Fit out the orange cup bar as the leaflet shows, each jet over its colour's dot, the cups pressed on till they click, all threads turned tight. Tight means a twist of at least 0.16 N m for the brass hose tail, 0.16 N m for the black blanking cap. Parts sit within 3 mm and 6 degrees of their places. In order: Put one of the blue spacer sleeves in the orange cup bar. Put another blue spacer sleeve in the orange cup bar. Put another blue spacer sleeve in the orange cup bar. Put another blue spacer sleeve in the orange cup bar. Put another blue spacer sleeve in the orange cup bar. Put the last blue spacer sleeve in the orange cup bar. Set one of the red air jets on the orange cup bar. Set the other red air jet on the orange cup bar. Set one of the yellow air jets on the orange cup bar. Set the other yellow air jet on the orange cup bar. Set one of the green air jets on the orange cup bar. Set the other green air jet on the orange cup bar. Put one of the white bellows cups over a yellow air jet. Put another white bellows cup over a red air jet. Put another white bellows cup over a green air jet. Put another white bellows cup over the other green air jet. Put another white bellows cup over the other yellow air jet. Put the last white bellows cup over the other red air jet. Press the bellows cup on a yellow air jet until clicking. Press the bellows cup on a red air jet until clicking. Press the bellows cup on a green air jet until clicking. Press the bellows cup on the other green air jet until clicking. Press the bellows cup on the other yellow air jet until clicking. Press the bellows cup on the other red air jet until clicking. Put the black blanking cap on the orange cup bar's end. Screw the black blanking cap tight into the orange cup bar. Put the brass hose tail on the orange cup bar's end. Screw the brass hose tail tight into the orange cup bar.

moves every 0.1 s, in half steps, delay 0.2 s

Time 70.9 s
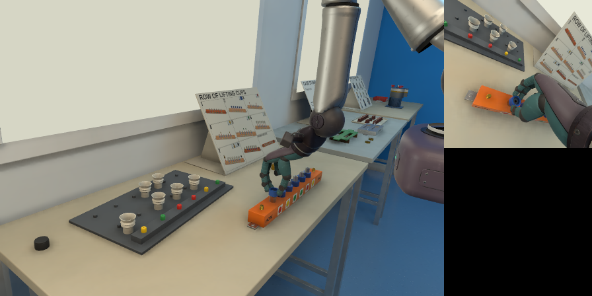C517 R541587447501600500434501575019t514530624i523564625m505564625r490543556l478542550e562448431

R502514499
R503514500
R503514500
R503512500
R502508499
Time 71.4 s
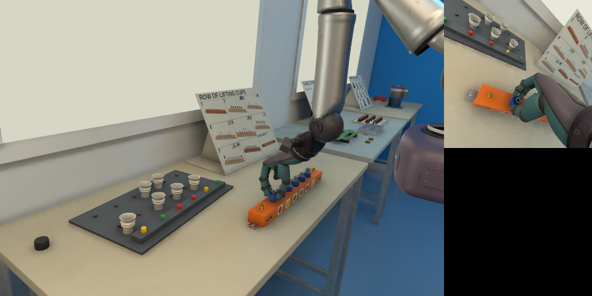C517 R541590447501600500434500575019t514530624i523564625m505564625r490543556l478542550e560450433

R502504499
hold
hold
hold
Rt501506499i499496499m500497499
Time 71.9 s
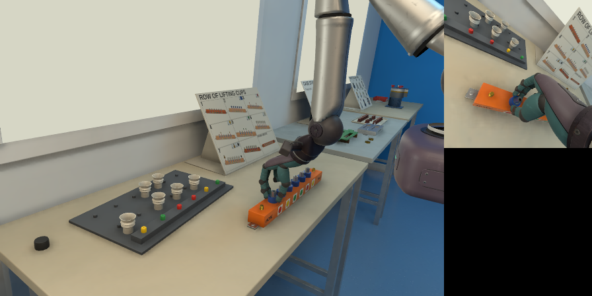C517 R541591447500600500434500576019t514530624i523564625m505564625r490543556l478542550e559452434

Rt500499500i500499500m500499500
R503498500t500498500i500502500m500502500
R503494500500498500500t500496500i500504500m500504500
R503478500t501495500i500507500m500506500r500499502l500499501
R503460500501500502500m500506500r500500504l500498505
R502448499i500503500m501503500r500499504l500499504
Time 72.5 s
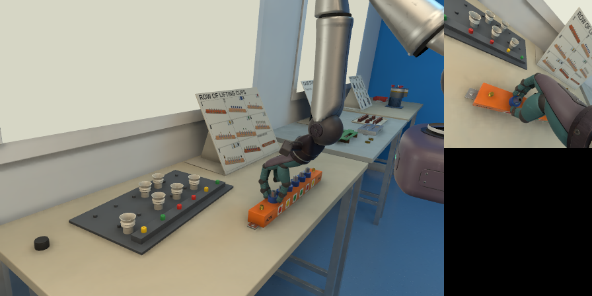C517 R541591447501600500434500575024t514527624i524566626m505566625r490543556l478542550e559452434

R502450499500502500500r500497504l501498504
R502464499r500498504l501499504
Rr500499505l501499504
hold
Rl500500502
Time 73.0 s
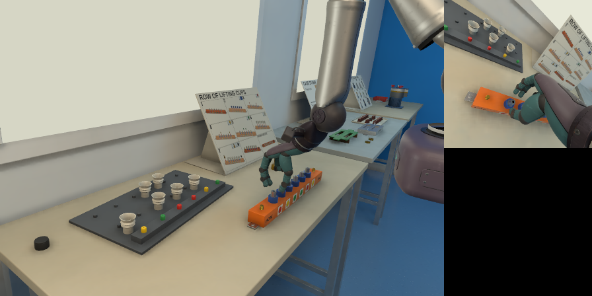C517 R541583446500600500435500576033t515523624i524571626m506571625r490540562l479539556e564443428

Rr500500501
hold
Rt500499500i500501500m500499500
Rt500492502i499510502m499491494
Rt500479501i496522501m498480479
Rt500471499i493529498m499475461
Rt501474497i494524496m501483462
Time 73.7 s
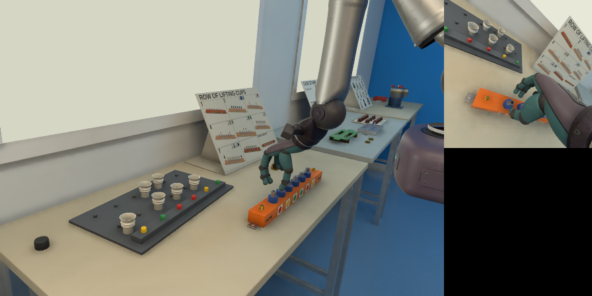C517 R541582447501600500435500576035t515521625i523574626m506568624r490540566l479539560e565443428

Ri495513497
Rm501500488
Rm500500493
hold
R494500502501502502500t499515501i500489502
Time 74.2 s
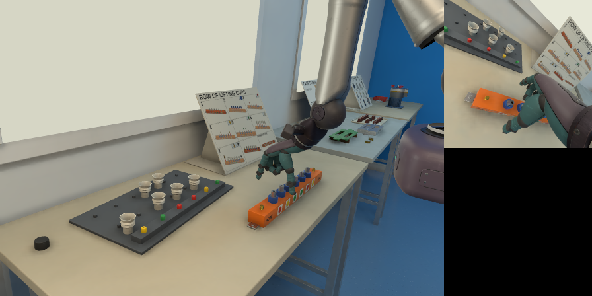C517 R541582447501600500435500576071t515489623i515606624m506544579r490540566l479539560e565443428

R478502501501504502500t499517499
R462504503500508500500t500515496i500487500
R450506502500510500500t500510490i500489492
R444506504500510500500t501511484i500489488
R441506504500510500500t501511487i501489484
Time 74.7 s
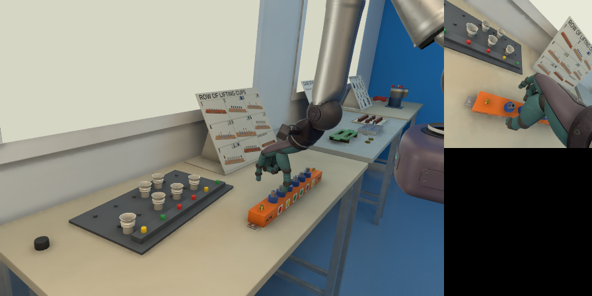C517 R538582447500600500436500577048t515505622i515593626m506544574r490540566l479539560e563443426

R439506505500510500500t501513492i501490489
R439506505500510500500t501510497i502490494
R440506502500510500500t500505499i501491498
R440506502500512500500t501506500i501495500
R440506502500512500500i501495500
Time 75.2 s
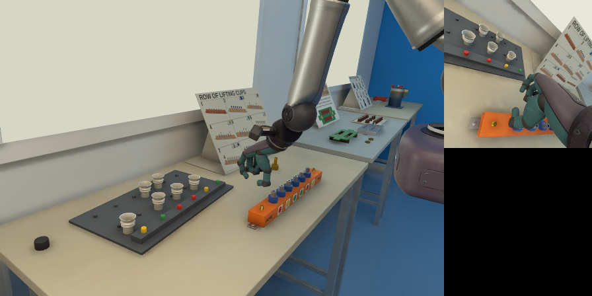C517 R526584448500600500442500582021t517522607i516574608m506544574r490540566l479539560e557446419

R439506505501512502500t500496500i500499500
R441506504501510502500t499498499i500495499m501500498r500500499l500500499
R441506504501510502500t500501500i500498500m501500500r500500501l501500500
R441506504500510500500
R441506504500510500500t501500500m500500501r500500501
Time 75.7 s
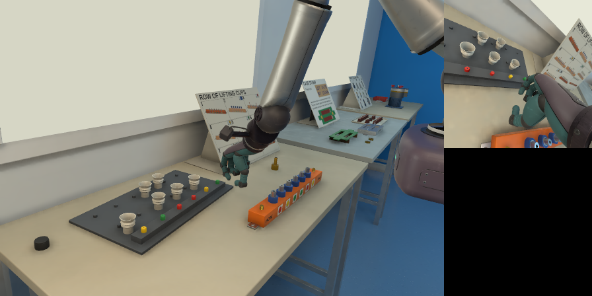C517 R513586448500600500449500586016t517524606i517567607m506543574r490540566l479539559e549450408

R439506505500510500500t500502499i500496499m500500499r500500499l500500499e463542433
R438506503501510502500t500501500i500500501m499500500r500500499l499500500
R438508503501512502500t500503499i500498499
R441510504501512502500t500501500i500502500m500500501l500500501
R449512505498510501500
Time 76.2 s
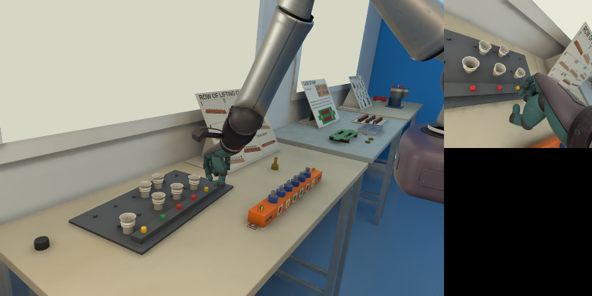C517 R499587449501600500455500590011t517528606i518564607m506543573r490540566l479539559e542457395

R461518504498508501500t500499501
R475516503
R488510501500502500500
hold
hold
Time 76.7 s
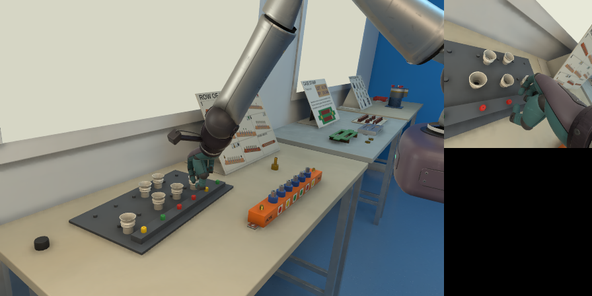C517 R488591450500600500462500592011t517528607i518566607m506543574r490540566l479539560e539463402

hold
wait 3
R503514500e491516491
R503530500e483528487
R502544499e478542484
R503546500
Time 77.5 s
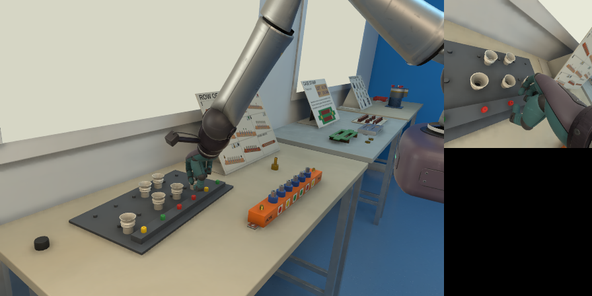C517 R488591450500600500462500592011t517528607i518566607m506543574r490540566l479539560e539463402

R504536499
R503520500t500505500i500496501
R503508500
Ri500495500
Rt500502500i501495500
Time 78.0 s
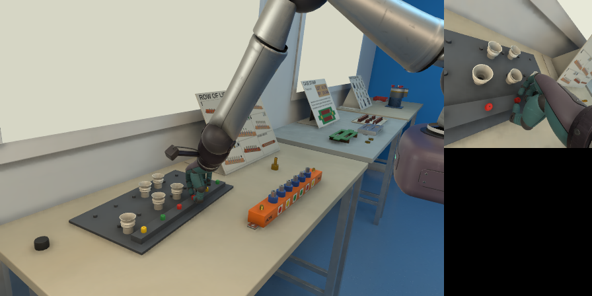C517 R488600450500600500462500592010t517529607i518565608m506543574r490540566l479539560e535470399

Ri501495500
R502500499500498500500t500501500i500501500
Rt500498499i500499499
R503500500t500501498i500497498m500500498r500500499l500500498
Rt501502498i501495498m500500497r500500497l501500497
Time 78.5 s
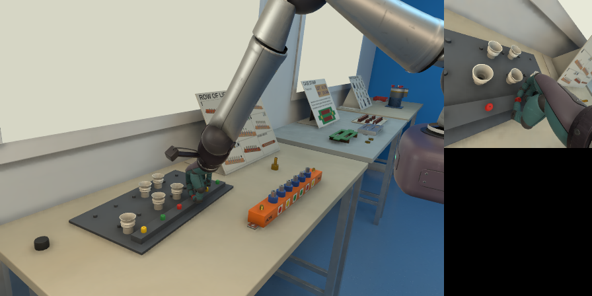C517 R488600450500600500462500592003t517533607i519559608m506543574r490540566l479539560e535471399

Rm500500497
Rt501503499m500500497r500500497l501501497
R503496500i500497499m500500497r500500497
R503494500m500500497l500500498
R503482500i500496499m500500497r500500497l500500498
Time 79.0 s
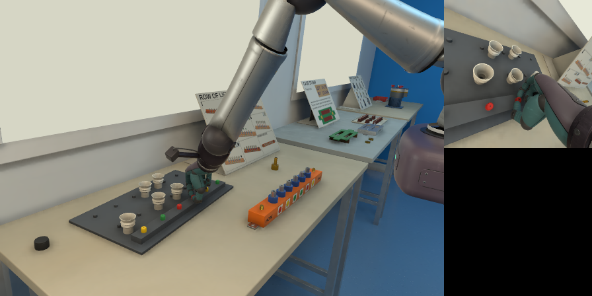C517 R488600450500600500461500592002t518534605i519557607m507543571r490540563l479539557e535471399

R506468501t499501500i500497499m500500497r500501498
R521454509t499500500m500501499l500501499
R554448523r499501500l500501500
R575454535m500500501r499501501e517462465
R580468536t500501499m500500501l500500501e506484444
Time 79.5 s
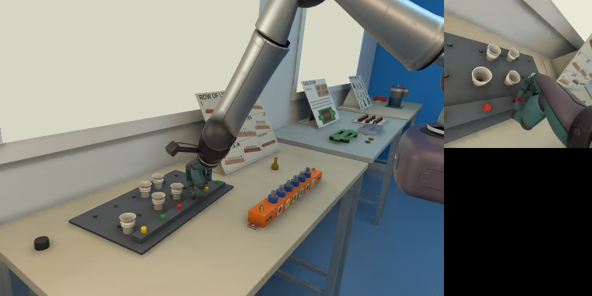C517 R489596450500600500461500592002t518534606i518557608m507544566r491541559l479540554e537467400

R579480534e505488469
R576486533e517474530
R589488541e537450599
R605488549e557444639
R618484553e569446643
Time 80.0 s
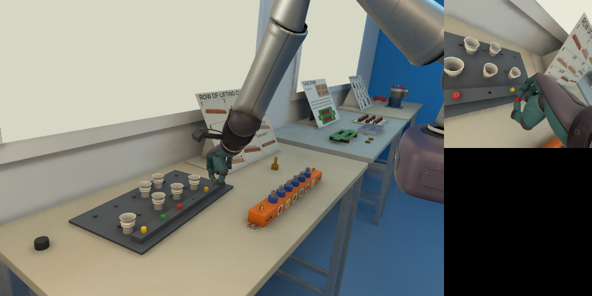C517 R503589457500600500461500592002t517534606i518557608m507544567r490542560l478540555e540461395

R623482554e577454632
R623482554e582462619
R624484555
R626486557
R627486556
